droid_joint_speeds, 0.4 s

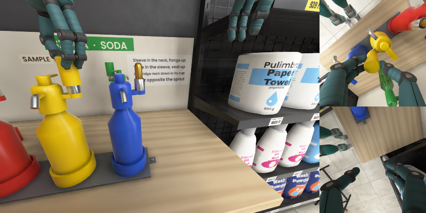R joints 108 61 -70 87 106 -102 62, 496 -194 366, 0 1 -100, 98 -18 0, 59, tips 0 -39 145, 12 38 147, -12 37 147. L joints 129 66 -110 101 -61 75 112, 462 194 302, 0 0 -100, 48 88 0, 25, tips 0 21 144, 12 -20 146, -12 -20 146. Torso joints 473. Base. Camera 200 -1 303, 93 -1 -37, -1 -100 0

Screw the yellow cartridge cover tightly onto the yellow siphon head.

[0.03, 0.02, 0.01, 0.02, 0.01, -0.01, 0.01, 0.53, 0.000, 0.000, 0.000, 0.000, 0.000, 0.000, 0.000, 0.000, 0.000, -0.10, 0.04, 0.21, 0.02, -0.09, 0.12, -1.82, 0.92, 0.000, -0.004, -0.002, 0.000, 0.000, 0.000, 0.000, 0.000, 0.000, -0.006, 0.000, 0.000, 0.000]
